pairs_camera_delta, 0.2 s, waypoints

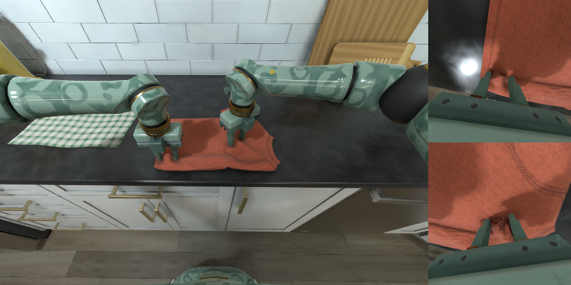R 74 -12 537, 1 64 77, 82 -44 36, 39. L -140 42 491, -1 64 76, 100 -2 3, 37. Base. Head 0 50. Camera 588, 0 -64 -77

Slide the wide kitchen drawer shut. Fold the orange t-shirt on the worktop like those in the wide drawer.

R: position x=+0 y=-5 z=-5 rotation rx=+0.1 ry=+0.0 rz=+0.0 | L: position x=-2 y=-5 z=-4 | base forward=+0 left=+0 turn_left=+0.0
